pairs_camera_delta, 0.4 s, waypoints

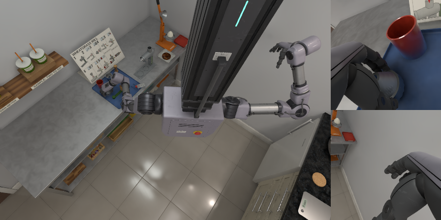R 622 -294 1104, -6 46 88, 2 -89 46, 96, tips 15 -12 123, 26 105 124, 5 106 125, -16 106 122, -40 102 103. L -493 -159 1679, -7 46 88, 97 -16 17, 50, tips 13 -16 124, 23 -80 126, 5 -82 125, -13 -75 122, -34 -76 109. Base. Camera 1475, 7 -46 -88

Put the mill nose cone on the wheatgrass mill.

R: position x=+0 y=+0 z=+1 rotation rx=+0.1 ry=+0.0 rz=+0.0 thumb thumb_x=+0 thumb_y=+0 thumb_z=+0 index index_x=+0 index_y=+0 index_z=+0 ring ring_x=+0 ring_y=+0 ring_z=+0 | L: position x=+50 y=-64 z=-39 rotation rx=+7.9 ry=+11.4 rz=-15.9 grip=-15 thumb thumb_x=+9 thumb_y=-48 thumb_z=-20 index index_x=-3 index_y=+34 index_z=-10 middle middle_x=+0 middle_y=+19 middle_z=-4 ring ring_x=+1 ring_y=+8 ring_z=-2 little little_x=+1 little_y=+4 little_z=+0 | base forward=+0 left=+0 turn_left=+0.0
